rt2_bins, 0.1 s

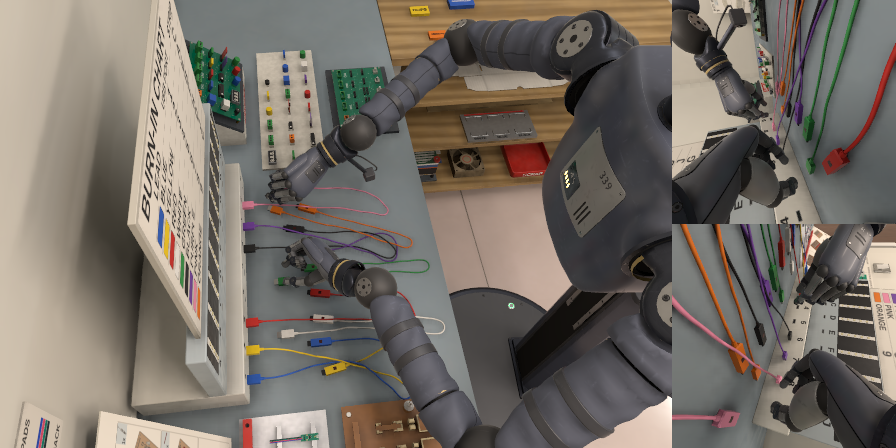R 612 -224 56, 78 -26 -58, 34 94 4, 11, tips 15 29 124, 15 66 126, 6 43 74, -10 40 66, -22 39 59. L 577 -28 47, 81 5 -58, -8 100 -3, 10, tips 16 -29 124, 15 -65 125, 6 -43 74, -10 -40 66, -22 -39 59. Base. Camera 512 449 992, -3 -53 -85, -100 2 2

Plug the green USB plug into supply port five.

0 123 127 121 128 128 128 227 128 128 128 128 128 128 128 128 128 128 128 128 128 128 128 128 128 122 127 127 127 227 128 128 128 128 128 128 128 128 128 128 128 128 128 128 128 128 128 128
